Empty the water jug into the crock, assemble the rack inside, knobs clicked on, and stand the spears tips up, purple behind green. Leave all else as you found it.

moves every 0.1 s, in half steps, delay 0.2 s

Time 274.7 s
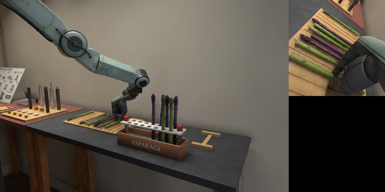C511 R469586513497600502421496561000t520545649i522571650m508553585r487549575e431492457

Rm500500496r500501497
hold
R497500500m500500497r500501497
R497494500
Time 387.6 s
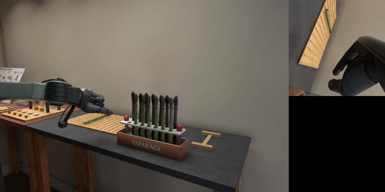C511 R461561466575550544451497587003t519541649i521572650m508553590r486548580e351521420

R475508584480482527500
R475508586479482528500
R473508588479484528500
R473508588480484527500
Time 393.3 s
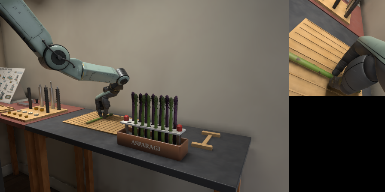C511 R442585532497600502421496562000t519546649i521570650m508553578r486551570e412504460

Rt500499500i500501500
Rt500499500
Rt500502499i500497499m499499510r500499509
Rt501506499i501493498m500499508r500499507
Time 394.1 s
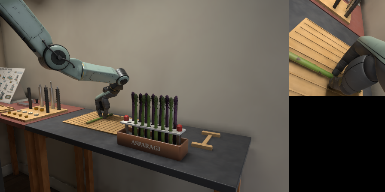C511 R442586532497600502421497562000t519545649i521570650m508552584r486549575e411505460

Rm500500496r500501497
hold
R498498501m500501497r500501497
R498492501
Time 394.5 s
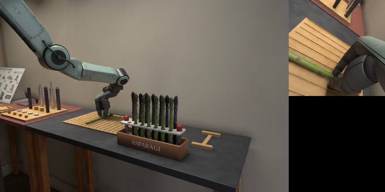C511 R442586532497600502421497562000t519545649i521570650m508552580r486550571e411505460

R500484500
R499476498
R499474498
R499476498
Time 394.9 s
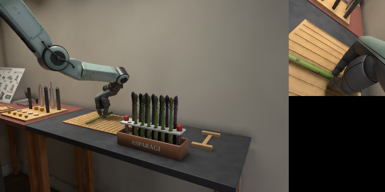C511 R442582532497600502421497562000t519545649i521570650m508554578r486551569e410506459

R500486500
hold
hold
R503488498503502498500
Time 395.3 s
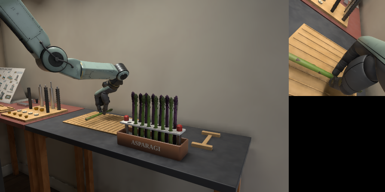C511 R442579532497600502421497562000t519545649i521570650m508554578r486551569e410506458

R506476491507504492500
R507468480510506487500
R508462471514506485500
R513460460517508482500
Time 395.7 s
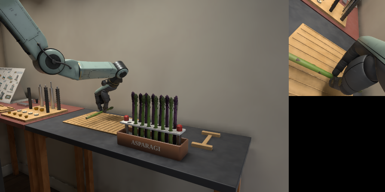C511 R444575530503600507423498564000t519545649i521570650m508554578r486551569e406510453

R518460451517510480500
R521460444516510478500
R525458434519512476500
R528458424521512474500
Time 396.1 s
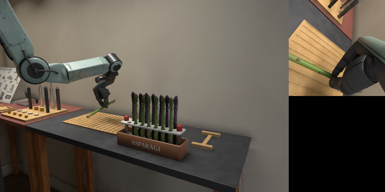C511 R448565521519596519427501569000t519545649i521570650m508554578r486551569e395517440

R529458418521514472500
R531458417521514472500
R531460417520514473500
R532462416520514473500
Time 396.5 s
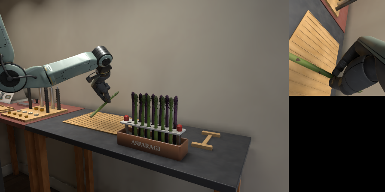C511 R455555504540586531435502576000t519545649i521570650m508553578r486551569e382522426

R532464416518514471500
R532464416520514470500
R531464417520516470500
R530466420518516471500
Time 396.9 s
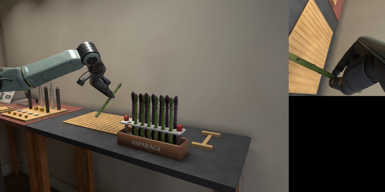C511 R463546486560570539444502583000t519545649i521570650m508553578r486551569e368523419

R531468422518516471500
R533472423518516471500
R531474424518516471500
R530478430518518471500
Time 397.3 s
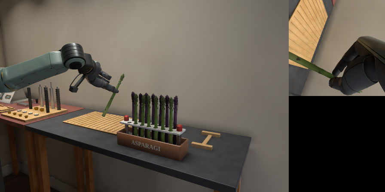C511 R470538469577550540453500588000t519545649i521570650m508553578r486551569e359523420

R531482434518518471500
R531490442520516470500
R531498452520516470500
R530506460518516474500
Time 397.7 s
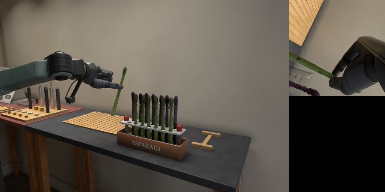C511 R477532454589526537463495593000t519545649i521570650m508553578r486551569e355522422

R527514472515514476500
R522518483513512480500
R514516492509510486500
R508514497506506491500
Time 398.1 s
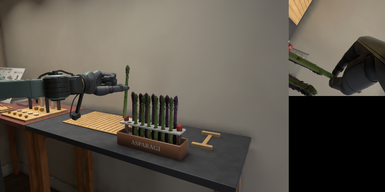C511 R483534447595505530471489595000t519545649i521570650m508553578r486551569e355522423

hold
hold
R500500500
hold
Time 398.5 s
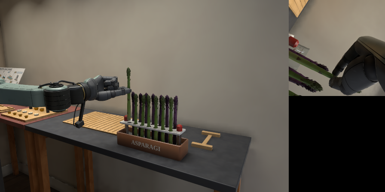C511 R484536447596501527473488596000t519545649i521570650m508553578r486551569e356522423

hold
R503500498
R505502496
R503510498
R500514500
R498514501
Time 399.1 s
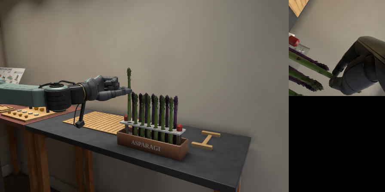C511 R485536446596501527473488596000t519545649i521570650m508553578r486551569e356522423

R498512501
R500506500
hold
hold
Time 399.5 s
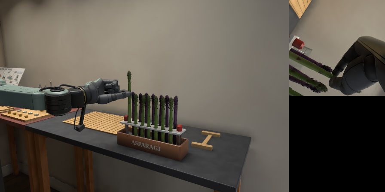C511 R485539446596501527473488596000t519545649i521570650m508553578r486551569e357522423

R500514500
R498530501502500499500
R498544501
R498554501499500498500
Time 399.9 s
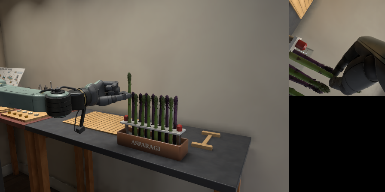C511 R485542447596500527473487595000t519545649i521570650m508553578r486551569e357522423

R498554501
R498548501
R498538501
R500530500
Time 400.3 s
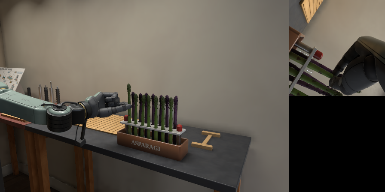C511 R484553447596499527473488596000t519545649i521570650m508553578r486551569e360523422

R500524500
R500520500
hold
R500502500
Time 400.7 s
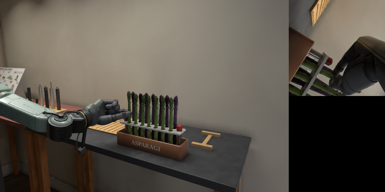C511 R484559447596499527473488596000t519545649i521570650m508553578r486551569e362523421

hold
hold
Rt500504499i500497499
Rt501500500i500499500
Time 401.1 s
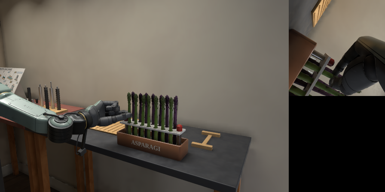C511 R484559447596500527473488596000t519545649i521570650m508553578r486551569e363523421

Rt500499500i500501500
hold
Rt500499500i500501500
Rt500499500i500501500
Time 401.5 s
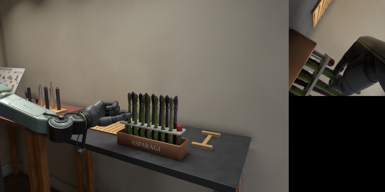C511 R484559447596500527473488596000t519543649i521571650m508553578r486551569e362523421

Rt500495500i499505500m500500501r500500501
Rt500494500m500499506r500498505
Rm500500505r500498507
Ri500501500m500501505r500499507
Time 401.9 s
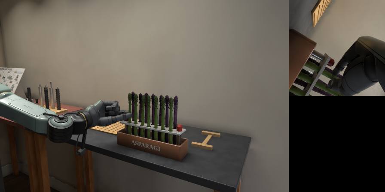C511 R484559447596500527473488596006t519539649i521575650m508553580r486550571e362523421

Rm500501504r500500505
Rm500500503r500500503
R492500499m500500503
R478500494r500500501
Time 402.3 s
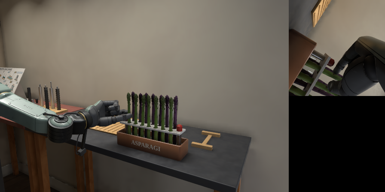C511 R484559447596500527473488596009t519537649i521576650m508553586r486549578e362523421

R464500489t500497500i500502500m500500502
R455500486t500494500i499505500
R448492487t500491500i499508500m500499501
R446476485t500489500i499510500m500499501
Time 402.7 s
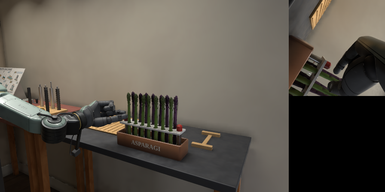C511 R477560445596500527473488596012t519534649i521578650m508553588r486549579e357522423

R452456486t500489500i499511500
R459434488t500489500i499511500
R468426491t500489500i500511500
R480432493t500491500i500509500
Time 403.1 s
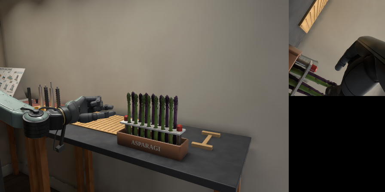C511 R466550442596500527473488596032t519521649i519592650m508553589r486549579e346520430

R488446497500500497500
R493462498
R496478498
R499490498
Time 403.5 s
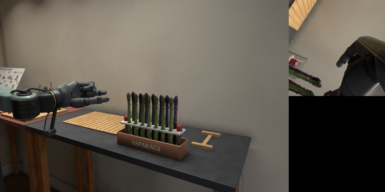C511 R463538441596500527473489596045t519512649i519601650m508553589r486549579e342518433

hold
hold
hold
hold
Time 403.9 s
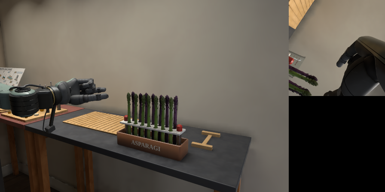C511 R463537441596499527473488596045t519512649i519601650m508553589r486549579e342518434

hold
hold
hold
hold
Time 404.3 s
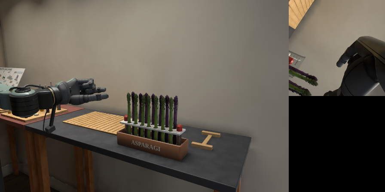C511 R463537441596499527473488596045t519512649i519601650m508553589r486549579e342518434

hold
hold
hold
hold
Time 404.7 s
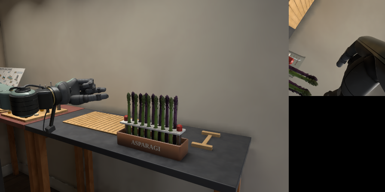C511 R463537441596499527473488596045t519512649i519601650m508553589r486549579e342518434

done
